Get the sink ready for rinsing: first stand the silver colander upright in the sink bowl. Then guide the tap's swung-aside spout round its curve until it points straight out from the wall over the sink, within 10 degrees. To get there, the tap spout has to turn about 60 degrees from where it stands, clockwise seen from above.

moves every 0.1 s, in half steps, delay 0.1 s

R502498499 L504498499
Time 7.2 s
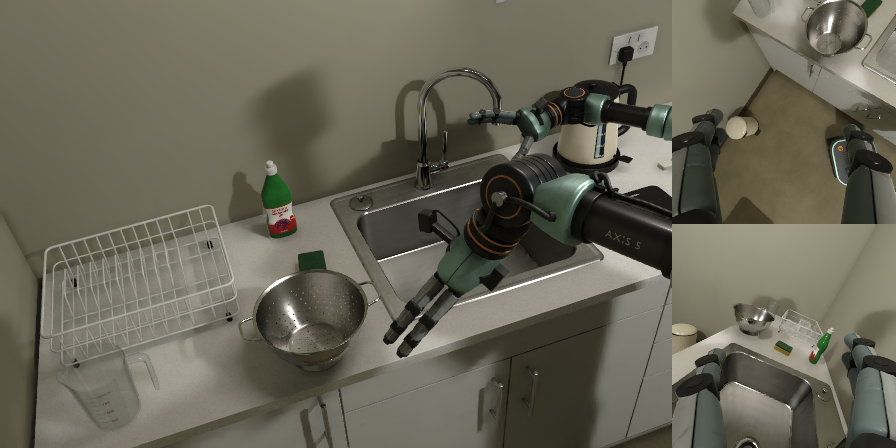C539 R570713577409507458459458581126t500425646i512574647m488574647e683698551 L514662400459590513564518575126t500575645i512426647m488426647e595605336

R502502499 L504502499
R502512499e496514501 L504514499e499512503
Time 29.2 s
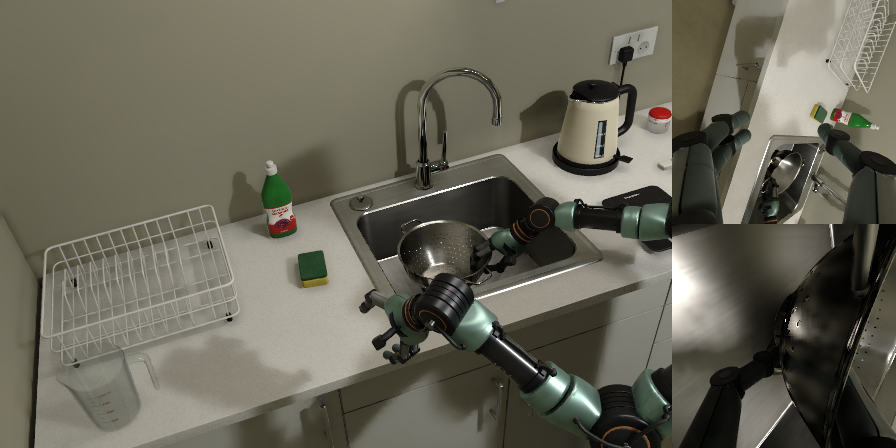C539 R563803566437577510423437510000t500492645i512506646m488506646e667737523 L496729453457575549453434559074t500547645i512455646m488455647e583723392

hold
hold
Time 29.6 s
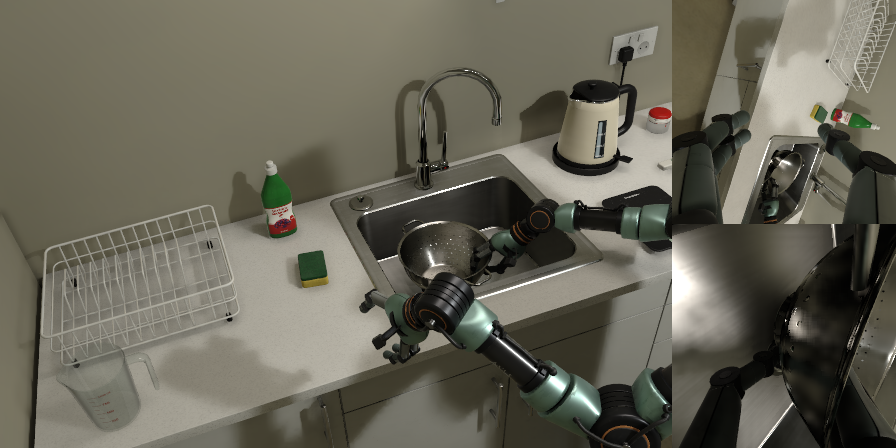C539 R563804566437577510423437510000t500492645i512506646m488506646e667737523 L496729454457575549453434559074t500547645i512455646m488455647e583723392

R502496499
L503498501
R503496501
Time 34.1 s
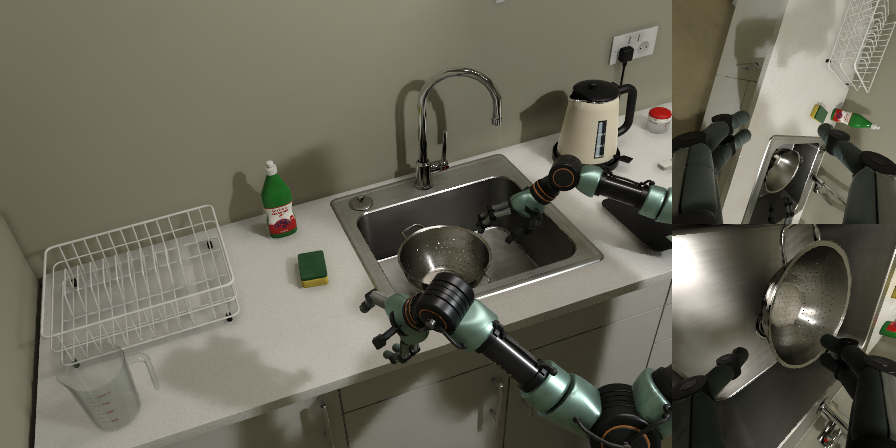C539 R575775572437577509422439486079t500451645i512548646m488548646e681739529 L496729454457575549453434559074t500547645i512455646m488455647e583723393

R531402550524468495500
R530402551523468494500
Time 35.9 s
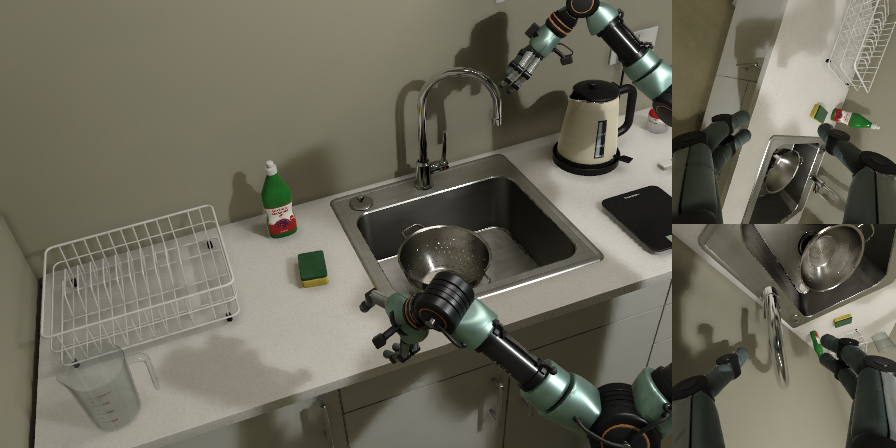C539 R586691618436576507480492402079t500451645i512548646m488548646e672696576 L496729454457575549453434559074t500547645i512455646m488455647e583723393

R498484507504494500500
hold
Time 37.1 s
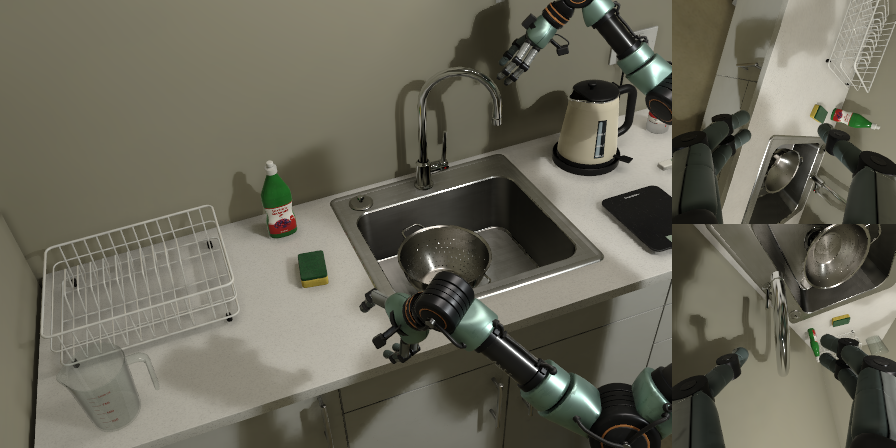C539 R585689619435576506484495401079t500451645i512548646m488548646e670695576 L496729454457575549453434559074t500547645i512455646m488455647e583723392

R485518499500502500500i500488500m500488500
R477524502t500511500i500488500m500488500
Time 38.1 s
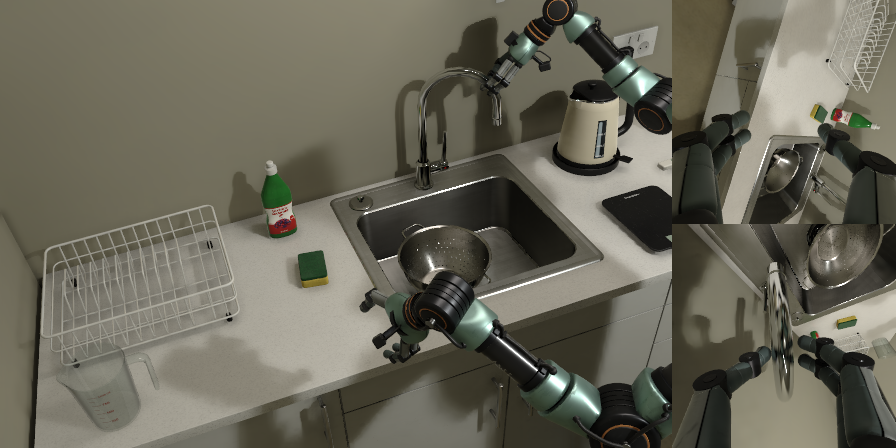C539 R575699621436576507483494402025t500479645i512521647m488521647e663698572 L496729454457575549453434559074t500547645i512455646m488455647e583723392

Rt500508497i500494498m500494498
R503498497t500511495i500492497m500493497
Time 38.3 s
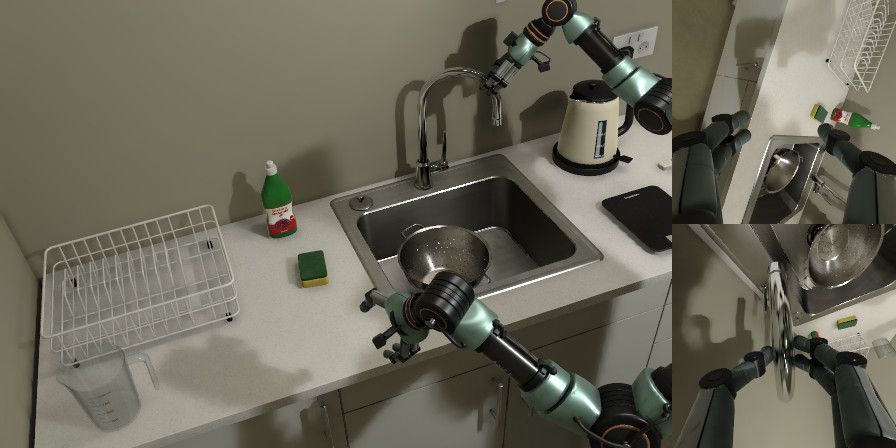C539 R575700621436576507483494402018t500482645i512518647m488517646e663698572 L496729454457575549453434559074t500547645i512455646m488455647e583723392

Ri500492497
Rt500511496i500490497m500492498
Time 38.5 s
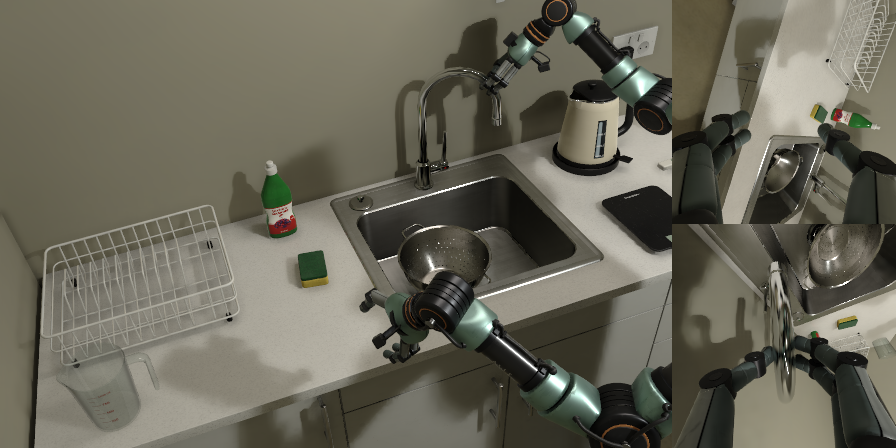C539 R575700621436576507483494402015t500484644i512517646m488515646e663698572 L496729454457576549453435559074t500547645i512455646m488455647e583723392

R505496496500502500500m500493498
R502496489500506500500i500491497
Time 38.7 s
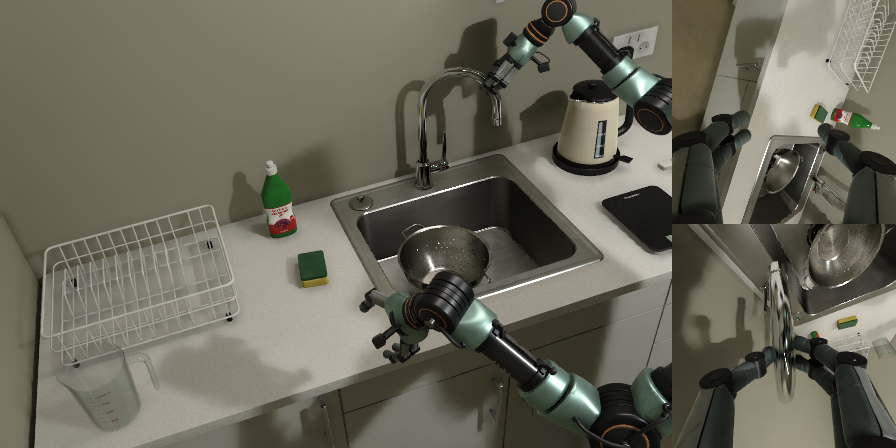C539 R575700621436576507483494402015t500484645i512516646m488515646e663698572 L496729454457576549453434559074t500547645i512455646m488455647e583723392

R499494481500510500500t500511496
R495494468500518500500
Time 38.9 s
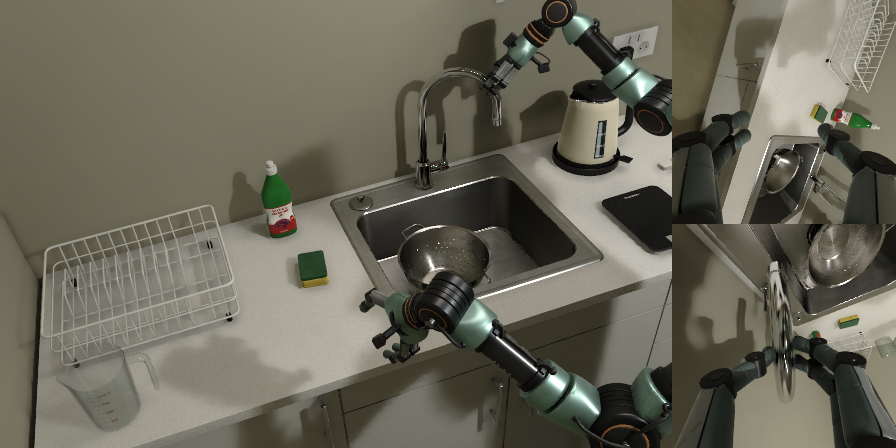C539 R575700619436577509479494402015t500484645i512516646m488515646e663699571 L496729454457576549453435559074t500547645i512455646m488455647e583723392

R489494459500526500500
R482494447500532500500
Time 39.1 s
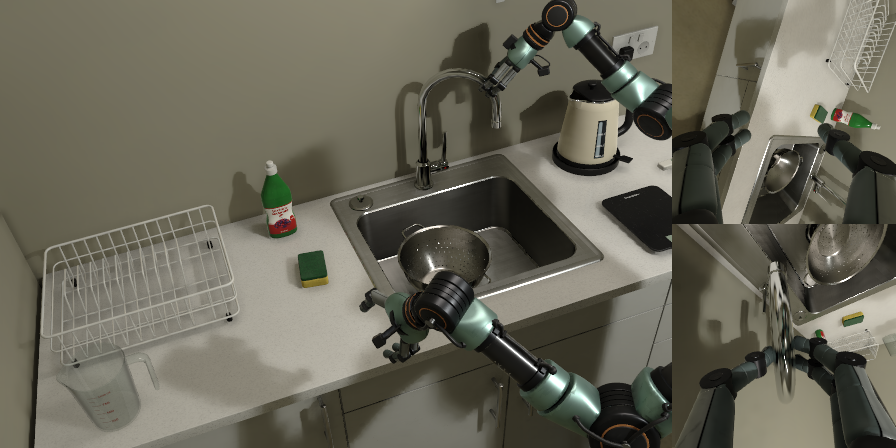C539 R574700617437577513473494404015t500484645i512516646m488515646e663700570 L496729454457576549453435559074t500547645i512455646m488455647e583723392

R477496443500538500500
R470496441500540500500
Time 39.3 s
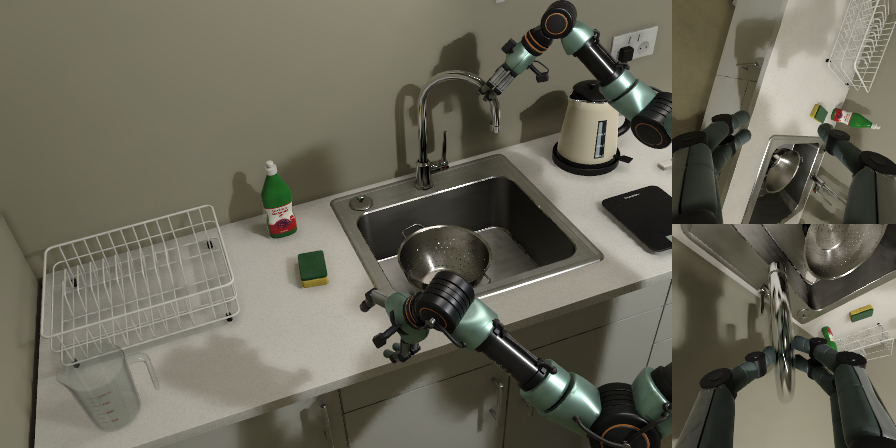C539 R571700611440577522459494409014t500484645i512516646m488515646e658706565 L496728454457576549453435559074t500547645i512455646m488455647e583723392

R467494444500540500500
R463494447500542500500
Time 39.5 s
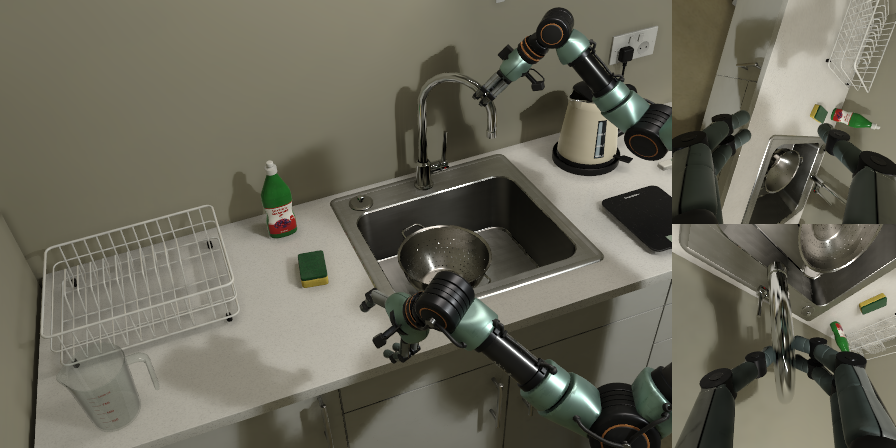C539 R568700606444577531446494416014t500484645i512516646m488515646e652708558 L496729454457576549453435559074t500547645i512455646m488455647e583723392

R460494451501542502500
R455494453501542502500
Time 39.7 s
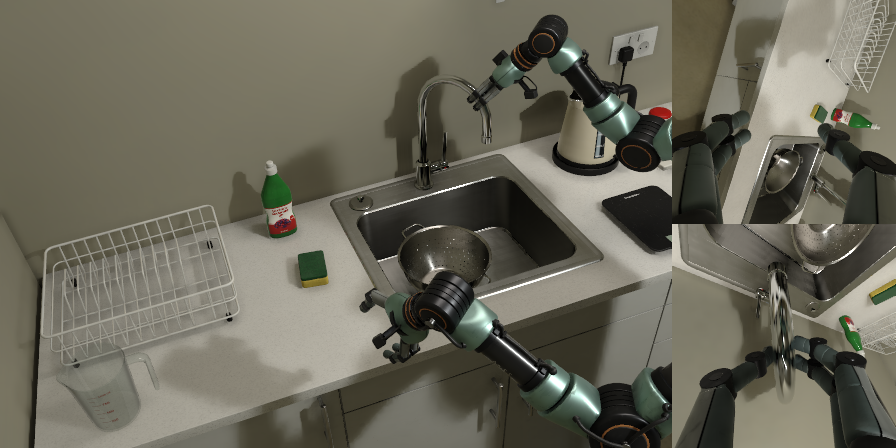C539 R564700601449577539434494425014t500484645i512516646m488515646e645710551 L496729454457576549453435559074t500547645i512455646m488455647e583723392

R454494457500540500500
R451494460500540500500
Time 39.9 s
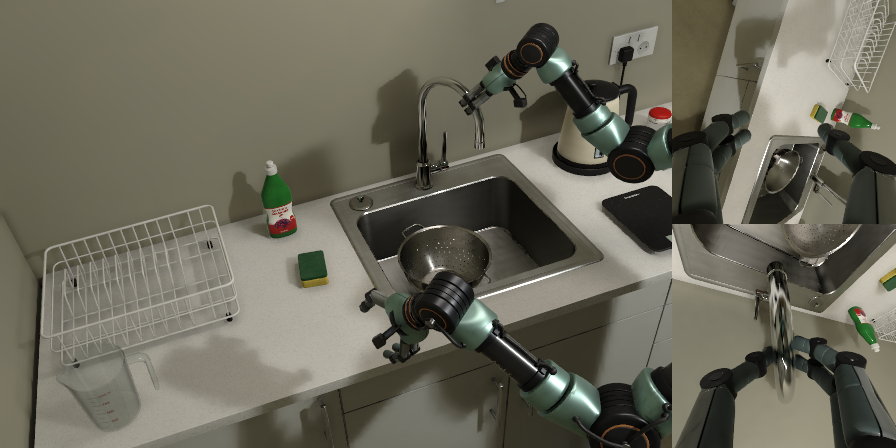C539 R561700598453577544426493433014t500484645i512516646m488515646e641710546 L496729454457576549453435559074t500547645i512455646m488455647e583723392

R451494465502540499500
R455494470502536499500
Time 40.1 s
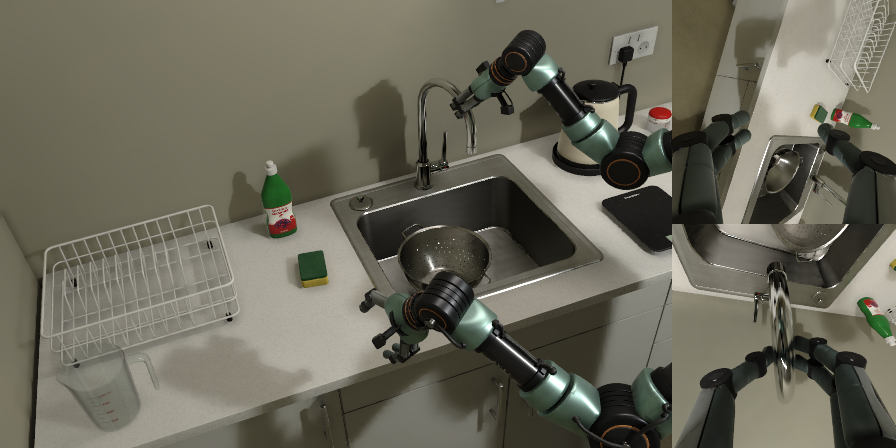C539 R554700594462577552415494447014t500484645i512516646m488515646e631706535 L496729454457576549453435559074t500547645i512455646m488455647e583723392

R459494475500530500500
R470494481500522500500
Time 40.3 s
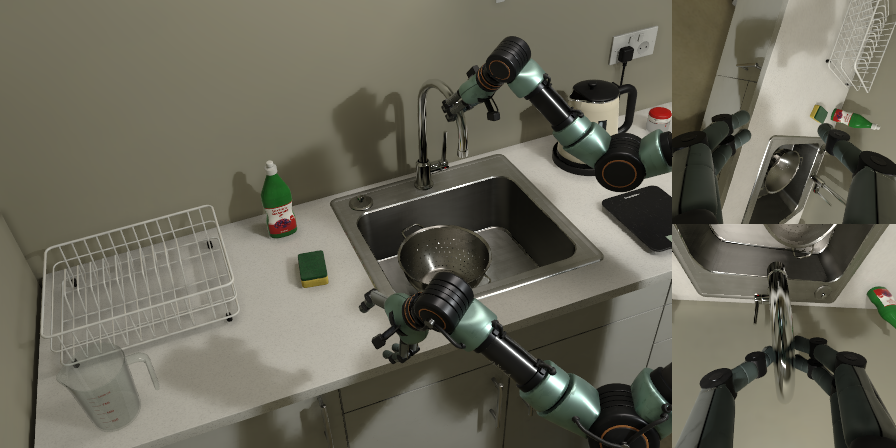C539 R550700592468577556410494457014t500484645i512516646m488515646e626702531 L496729454457576549453435559074t500547645i512455646m488455647e583723392

R482494485500514500500
R492494490
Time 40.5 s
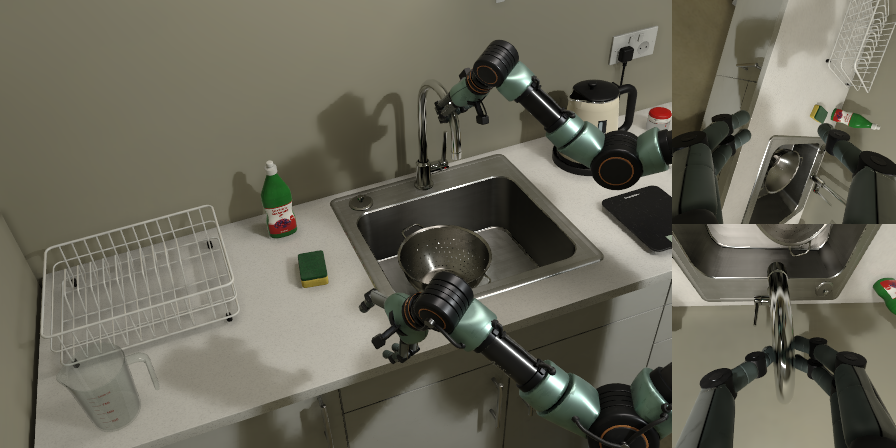C539 R548700591471577557408494462014t500484645i512516646m488515646e625701530 L496729454457576549453435559074t500547645i512455646m488455647e583723392

hold
hold
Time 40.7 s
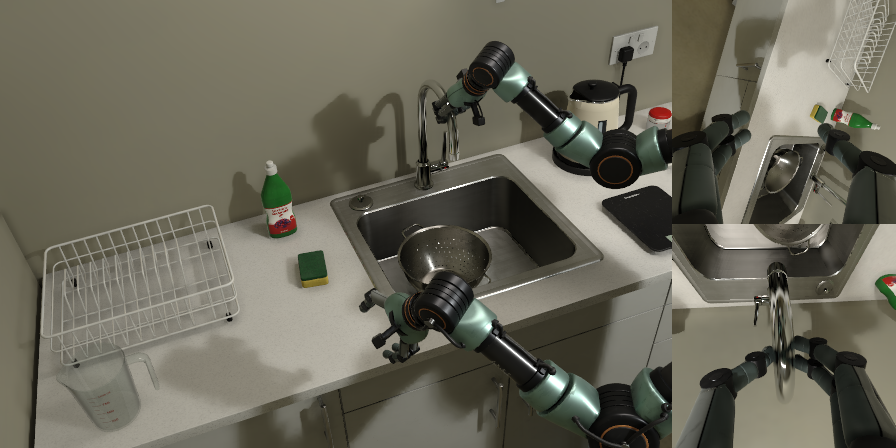C539 R547700591472577558407494464015t500484645i512516646m488515646e624699529 L496729454457576549453435559074t500547645i512455646m488455647e583723392

hold
R504494494500500500500t500506498i500496499m500497499
R504492492t500501500i500499500m500499500
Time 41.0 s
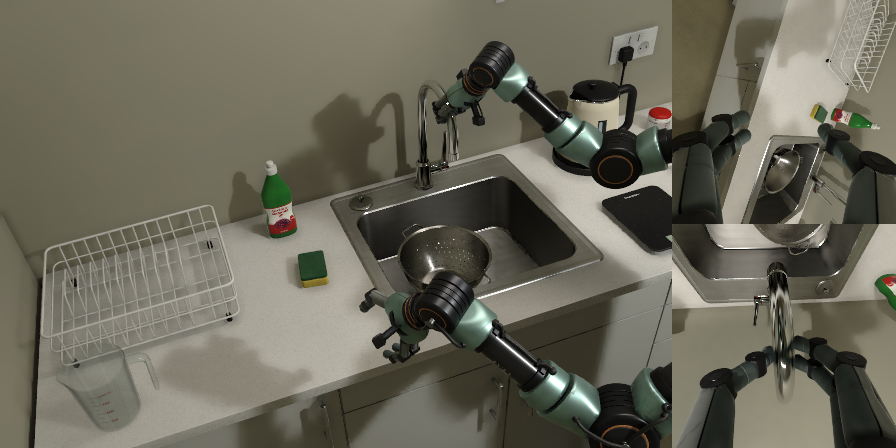C539 R547700591472577558407494464015t500484645i512516646m488515646e624699529 L496729454457576549453435559074t500547645i512455646m488455647e583723392

Rt500498500i500501500m500501500
R504492492t500497500i500503500m500503500
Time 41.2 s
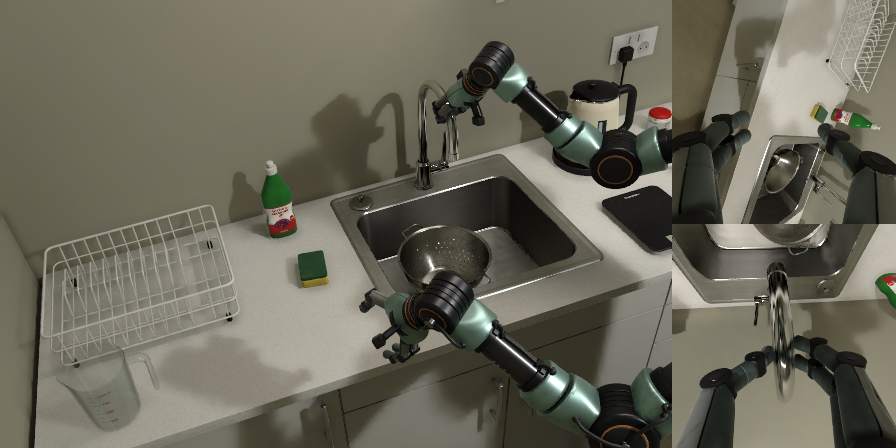C539 R547699590472577558407494464018t500482646i512517647m488516646e623699529 L496729454457576549453435559074t500547645i512455646m488455647e583723392

R507488491t500497499i500504499m500504499
R510482486t500494500i500508500m500509500
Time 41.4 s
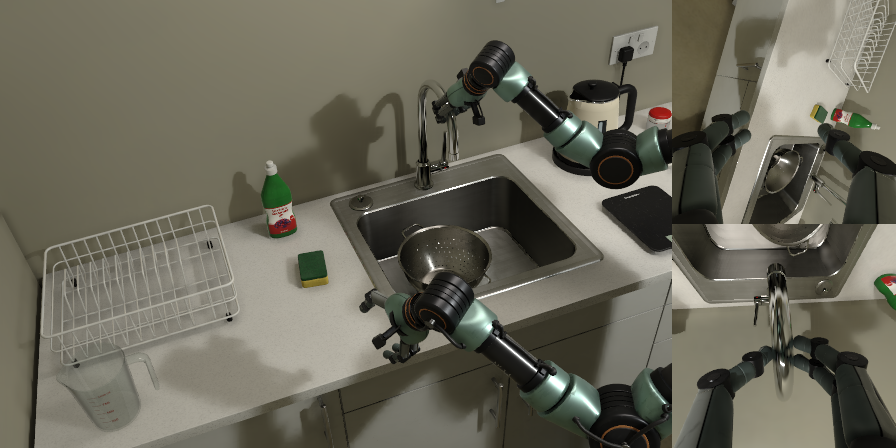C539 R547698589472577558407494464022t500479646i512519647m488518646e623699529 L496729454457575549453434559074t500547645i512455646m488455647e583723392

R513470478t500483499i500515500m500517500
R517458470t500477500i500522501m500523501
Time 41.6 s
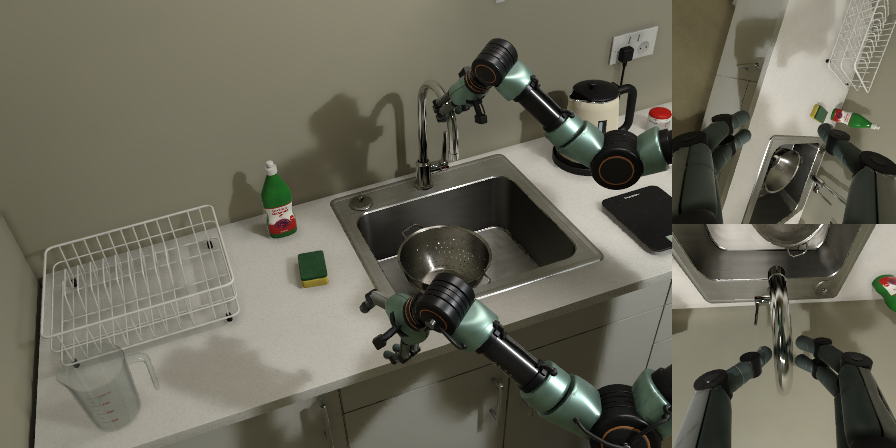C539 R548696587472577558407494464034t500474646i512525647m488524646e623699527 L496729454457575549453434559074t500547645i512455646m488455647e583723392

R521444460t500477500i500523500m500523500
R527436452m500516500
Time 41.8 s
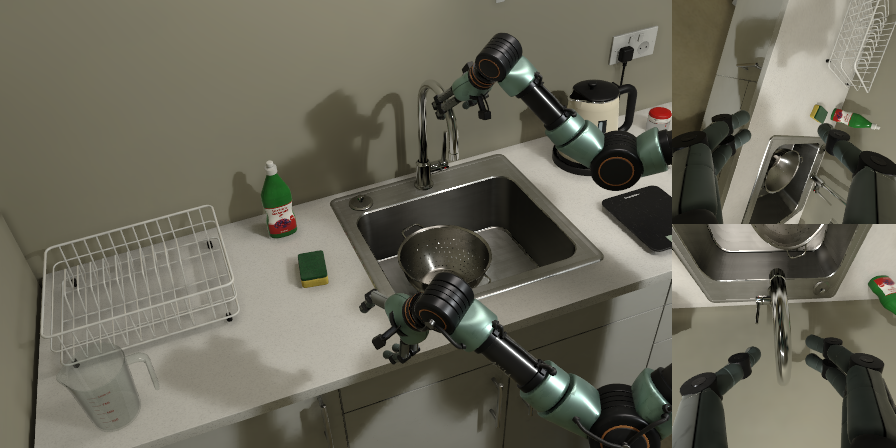C539 R549692585472577558407494464057t500462645i512535647m488536647e622698526 L496729454457575549453434559074t500547645i512455646m488455647e583723392

R527436452
R523442457
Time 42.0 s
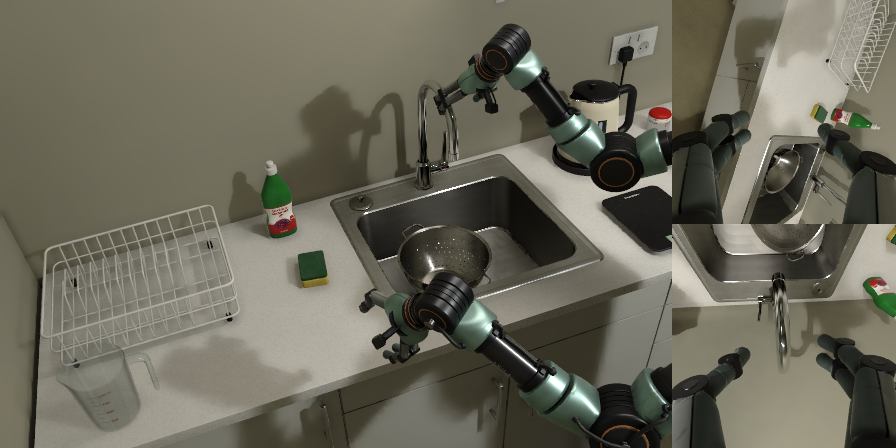C539 R553684578472577558407494463078t500452646i512546647m488546647e620696522 L496729454457575549453434559074t500547645i512455646m488455647e583723392

R518456468
R514470480
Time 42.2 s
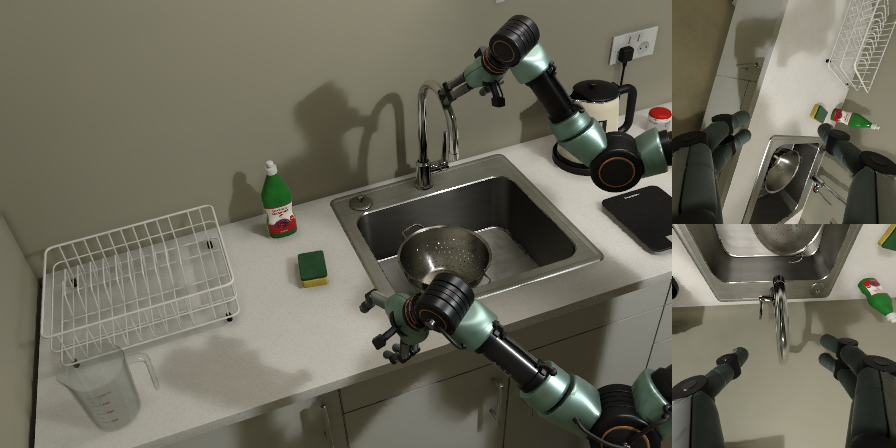C539 R554679575472577558407494463079t500451646i512547647m488547647e619694520 L496729454457575549453434559074t500547645i512455646m488455647e583723392

R509484490500500500500
hold
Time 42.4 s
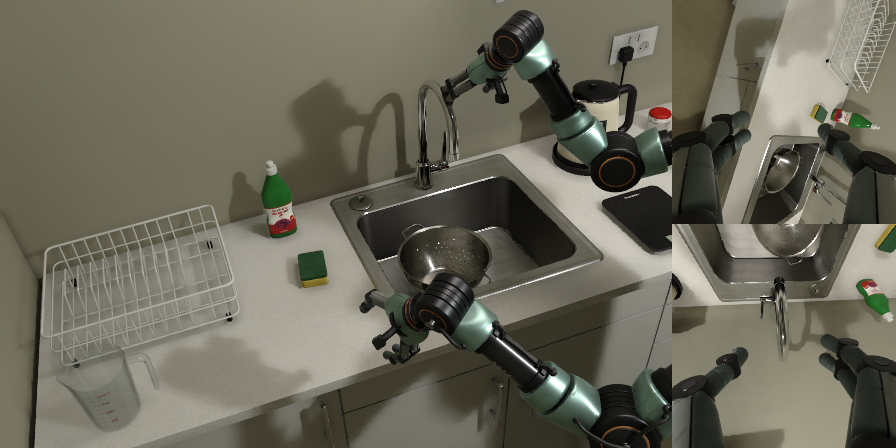C539 R555677573472577558407494463079t500451646i512548647m488547647e618694519 L496729454457575549453434559074t500547645i512455646m488455647e583723392

hold
hold
hold
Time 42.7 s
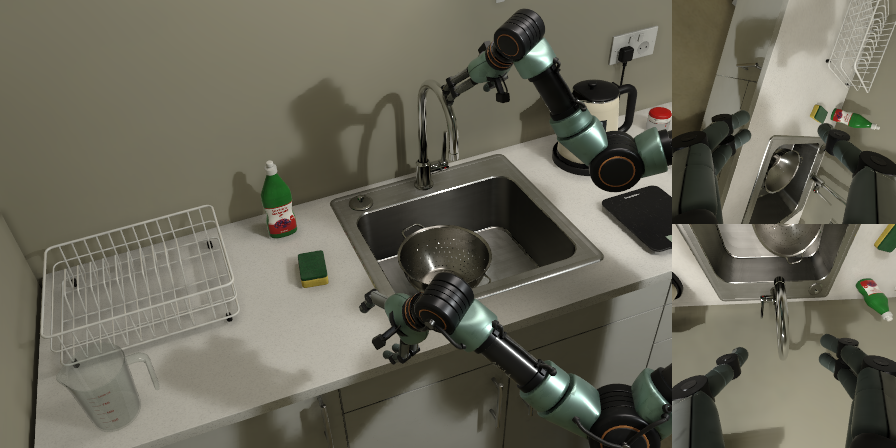C539 R555677573472577558407494463079t500451646i512548647m488547647e618694519 L496729454457575549453434559074t500547645i512455646m488455647e583723392

hold
R503498503
hold
R505498502
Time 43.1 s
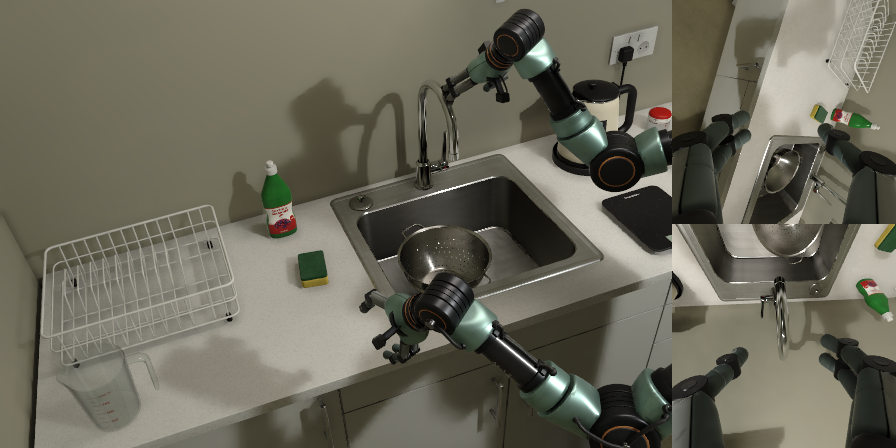C539 R555677574472577558407494463079t500451646i512548647m488547647e618693519 L496729454457575549453434559074t500547645i512455646m488455647e583723392

hold
hold
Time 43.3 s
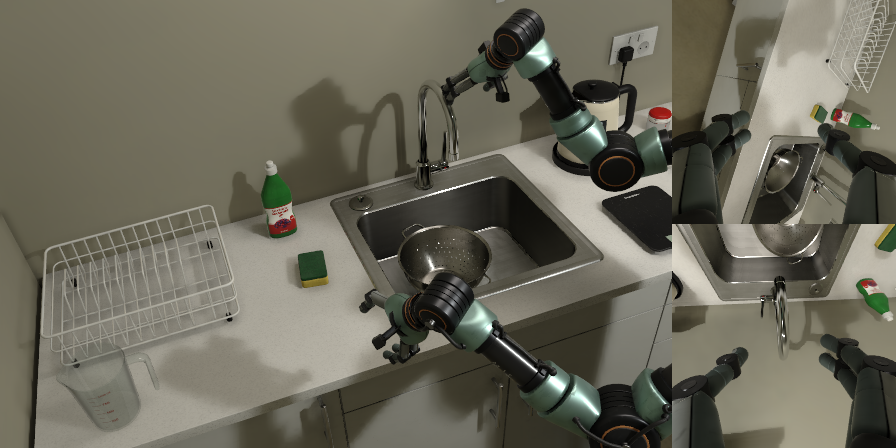C539 R555677574472577558407494463079t500451646i512548647m488547647e618694519 L496729454457575549453434559074t500547645i512455646m488455647e583723392

hold
hold
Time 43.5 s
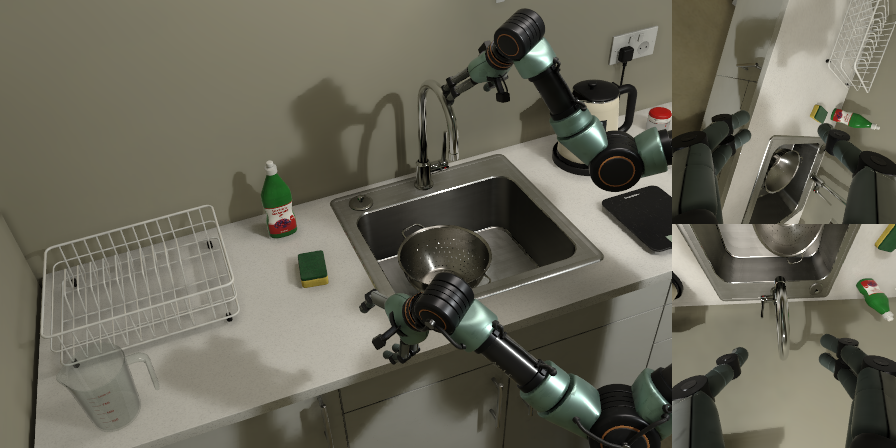C539 R555677574472577558407494463079t500451646i512548647m488547647e618694519 L496729454457575549453434559074t500547645i512455646m488455647e583723392

hold
hold
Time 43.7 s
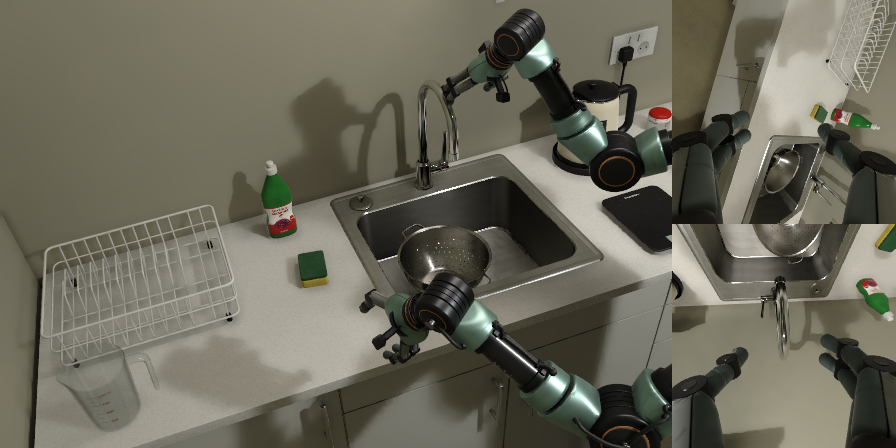C539 R555677574472577558407494463079t500451646i512548647m488547647e618694519 L496729454457575549453434559074t500547645i512455646m488455647e583723392

hold
hold
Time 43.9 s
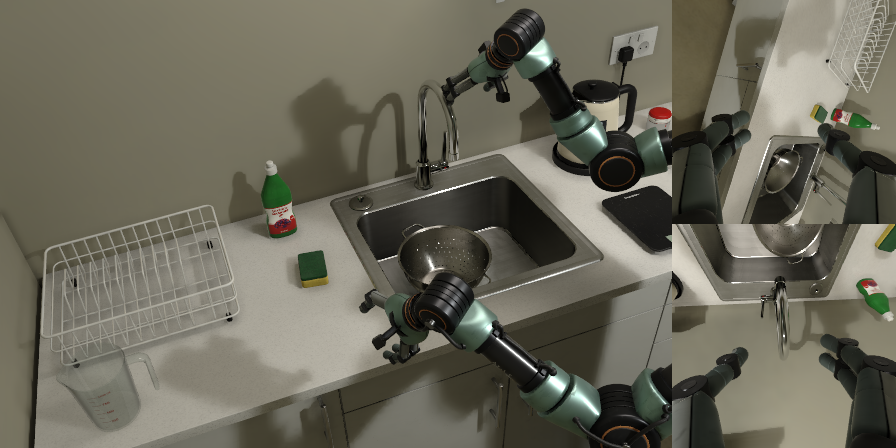C539 R555677574472577558407494463079t500451646i512548647m488547647e618694519 L496729454457575549453434559074t500547645i512455646m488455647e583723392

hold
hold
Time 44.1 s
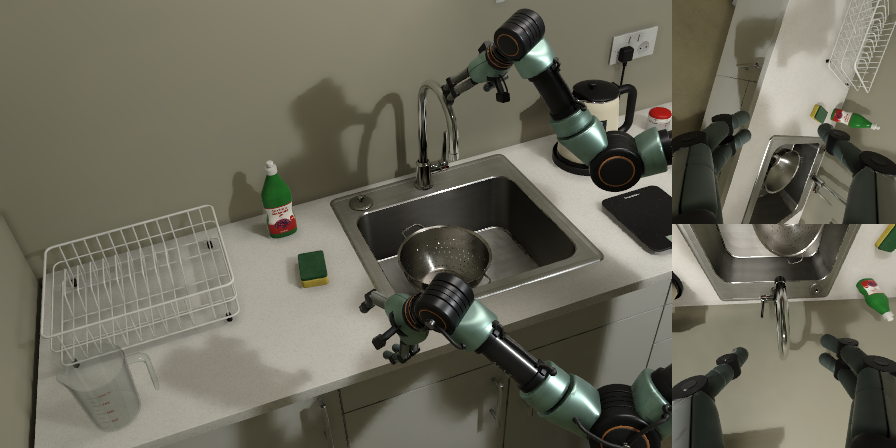C539 R555677574472577558407494463079t500451646i512548647m488547647e618694519 L496729454457575549453434559074t500547645i512455646m488455647e583723392

done
